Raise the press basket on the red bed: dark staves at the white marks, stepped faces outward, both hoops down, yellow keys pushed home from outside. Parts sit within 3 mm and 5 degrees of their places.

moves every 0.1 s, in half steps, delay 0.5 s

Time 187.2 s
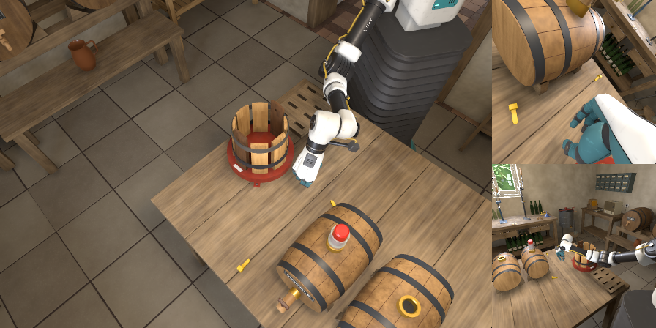C559 R543757390507598518450519415014t515527624i515567625m506543574r490540566l479539559e572721478

R546522479485536501500
R550520475486536503500
R552516470486534503500
R552520470486532503500
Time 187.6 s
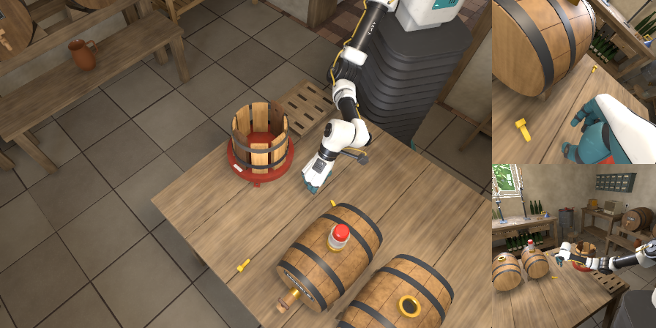C559 R551766387510599507431512429017t515524624i515569626m506544575r490540566l479539560e580728479

R544528476487524502500
R532538484490516503500
R516538492
R506534499
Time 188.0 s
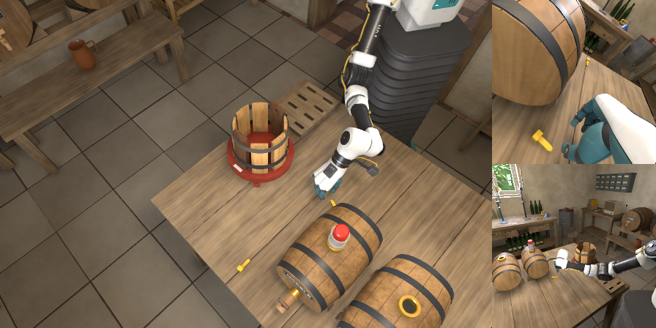C559 R559771382510599495415506447017t515524624i515569626m506544575r490540566l479539560e591732477

R501518502
hold
hold
R502496504
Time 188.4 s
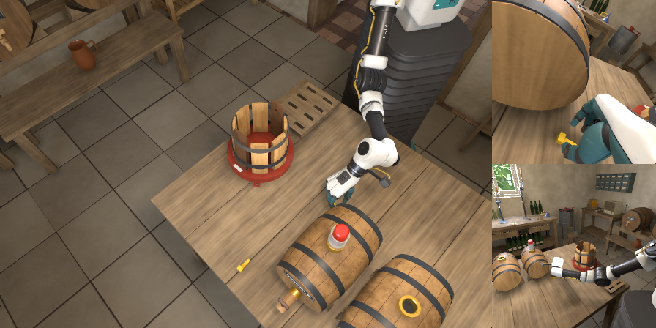C559 R567776377507599486408501462017t515524624i515569626m506544575r490540566l479539560e601732473

hold
R499502503t500506500i500494500
R498512501
R498518501t500505500i500494500
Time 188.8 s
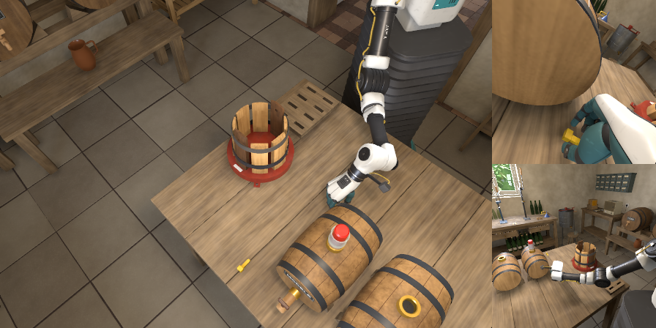C559 R568782376506599484407500463017t515524624i515569626m506544575r490540566l479539560e603732473

R501518502t500504500i501494500
R501510502t500504500i501494500
Rt500504500i500497500
Rt500504499i500495498m500500499
Rt501508498i501491497m500500497r500500498l500500498
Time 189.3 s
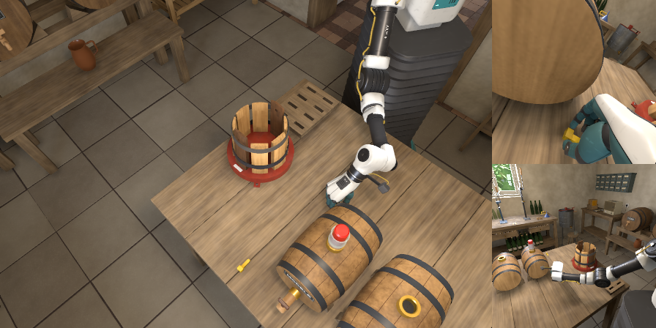C559 R568784376506599484407500463010t515529624i515564626m506543575r490540566l479539560e603732473

Rt501511496i502487495r500500497l501500497
Ri502488496m500500497r500500497
R504492504500498500500t501513496i502487496m500500497r500500497l501501497
R508486507498494501500i502488496m500500497r500500497
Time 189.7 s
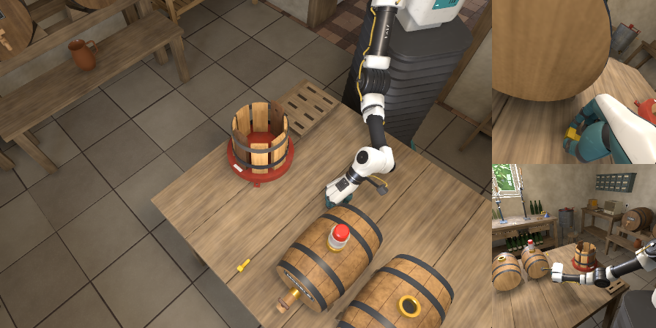C559 R568786376506599484407500463007t515531625i515561626m506543575r490540566l479539560e603731472

R510484511498484501500m500500497r500500497l500500498
R510488511500474500500t501512497m500500497r500500497l500500498
R510492511500466500500
R510496511500462500500m500500497r500501497l500501498
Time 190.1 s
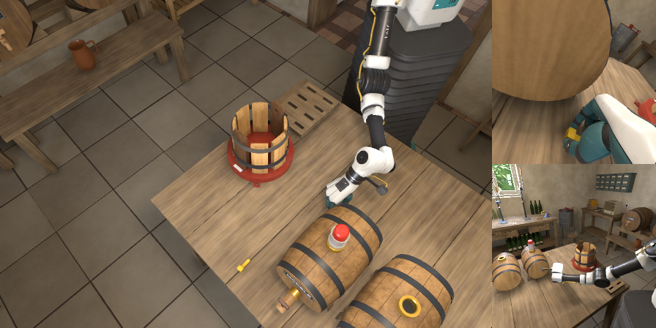C559 R568787376506599484407500463006t515531624i516559625m506544571r490540563l479539557e603731472

R510498511500462500500
R509496509499460498500m500500497l500501498
R509496509499460498500r499501499
R510494511500462500500
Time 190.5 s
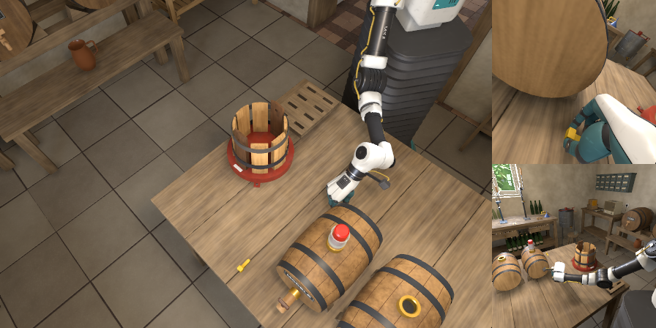C559 R569785377508599485412500452006t515531624i516559626m506544568r490540559l479540554e601734476

R510494511500462500500t502513496m500501499r500502499
R510496511500460500500
R511496508498460501500
R511496508498462501500
